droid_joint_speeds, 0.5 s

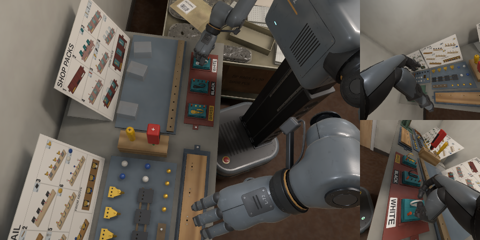R joints -50 53 -24 127 20 -17 -2, 240 -246 43, 5 5 -100, 82 56 7, 1, tips 17 32 107, 25 56 109, 6 44 67, -13 42 60. L joints 21 87 14 124 84 -90 39, 500 348 557, 0 0 -100, -100 0 0, 96, tips 17 13 122, 29 -106 123, 6 -107 125, -18 -107 121. Torso joints 814. Base. Camera 628 347 1097, -17 -32 -93, -94 34 6

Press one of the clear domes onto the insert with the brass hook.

[-0.06, 0.05, 0.05, 0.08, 0.01, -0.02, 0.02, 0.94, 0.000, 0.003, 0.001, 0.000, 0.004, 0.000, 0.000, 0.000, 0.010, 0.000, -0.002, 0.009, 0.00, 0.00, 0.01, 0.00, 0.00, 0.00, 0.00, 0.00, 0.000, 0.000, 0.000, 0.000, 0.000, 0.000, 0.000, 0.000, 0.000, 0.000, 0.000, 0.000, 0.000, 0.000, 0.000, 0.000]
